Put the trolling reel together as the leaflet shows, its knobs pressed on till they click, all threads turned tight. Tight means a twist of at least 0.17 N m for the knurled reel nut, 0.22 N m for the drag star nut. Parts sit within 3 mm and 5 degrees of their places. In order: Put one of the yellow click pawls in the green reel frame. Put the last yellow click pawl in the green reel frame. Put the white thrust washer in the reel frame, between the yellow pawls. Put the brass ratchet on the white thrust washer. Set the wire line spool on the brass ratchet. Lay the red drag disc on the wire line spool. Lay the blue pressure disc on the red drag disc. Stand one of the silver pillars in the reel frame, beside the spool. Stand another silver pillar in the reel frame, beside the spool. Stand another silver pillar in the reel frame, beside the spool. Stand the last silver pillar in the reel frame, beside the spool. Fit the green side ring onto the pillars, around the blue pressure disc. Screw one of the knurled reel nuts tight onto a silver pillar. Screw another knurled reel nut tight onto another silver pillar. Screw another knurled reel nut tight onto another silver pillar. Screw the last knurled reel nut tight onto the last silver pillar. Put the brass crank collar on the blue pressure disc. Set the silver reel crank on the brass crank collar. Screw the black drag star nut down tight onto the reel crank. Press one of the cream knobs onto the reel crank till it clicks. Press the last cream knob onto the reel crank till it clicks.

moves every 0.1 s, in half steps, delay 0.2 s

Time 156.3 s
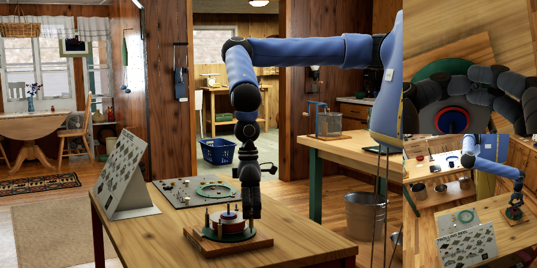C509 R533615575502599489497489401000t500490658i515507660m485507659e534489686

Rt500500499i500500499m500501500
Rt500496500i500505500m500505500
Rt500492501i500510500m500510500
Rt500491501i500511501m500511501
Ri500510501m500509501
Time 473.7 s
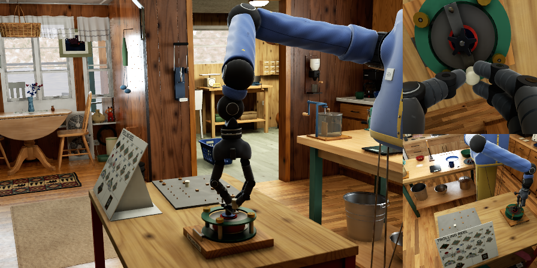C509 R519598571502600499600498499007t500484676i515513678m485515678e539463667

R504508499
R504510499i500485494m500483493
R504514499
R504516499
R504516499
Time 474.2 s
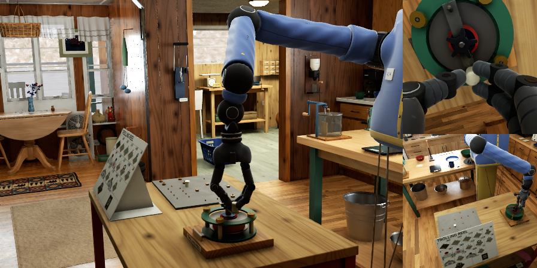C509 R519600571501600499600499499006t500485676i515513677m485514677e539464667

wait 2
R504508499t500517493i500487495m500486495
R504502499t500515494i500489496m500488496
R504496499t500513494i500490496m500489496
R504490499t500512495i500491497m500490496
R504490499t500511496i500492497m500491497
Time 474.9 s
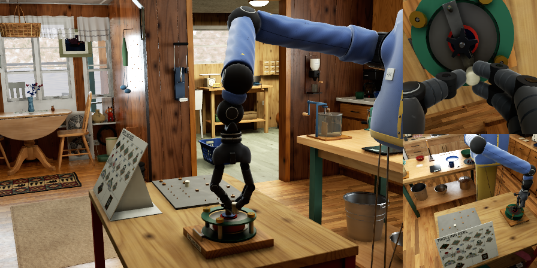C509 R519600571502600499600498500007t500484676i515513677m485515678e539464667

hold
Rt500510496i500493497
Rm500492497
Rt500508497i500495498m500494498
Rt500503499i500498499m500498499
Rt500499500i500501500m500501500
Rt500498500i500502500m500502500
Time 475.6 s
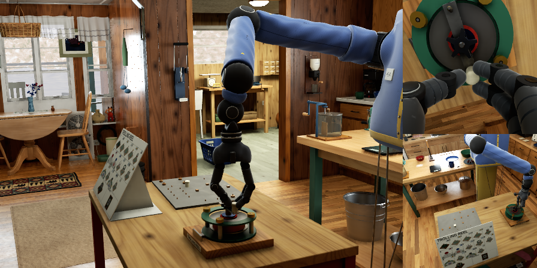C509 R519599571502600499600498500008t500483677i515513678m485515678e539463668

Rt500497500i500504500m500503500
Rt500496500i500505500m500505500
Rt500494500i500507500m500507500
Ri500506500m500505500
hold
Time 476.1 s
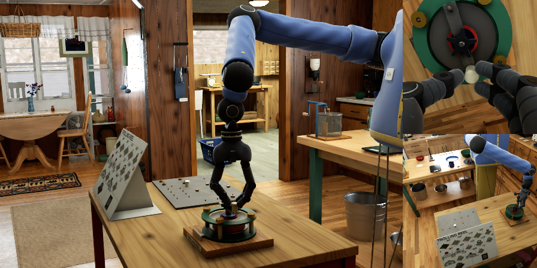C509 R519599571501600499600498500017t500479677i515518678m485519678e539463668

hold
R502494499
R499472509
R495456525
R486470565e498474558
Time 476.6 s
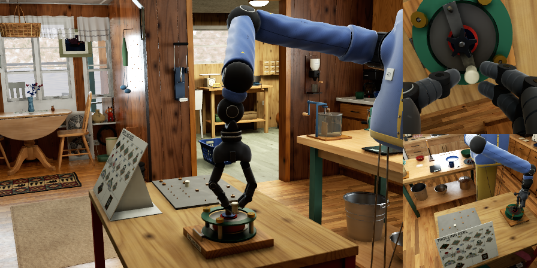C509 R519598571502600499600498500025t500475677i515523678m485523678e539462669

R477500605e493490586
R469516624e493502601
R468520627e495508602
R469518623e500506598
R471516622e504506597
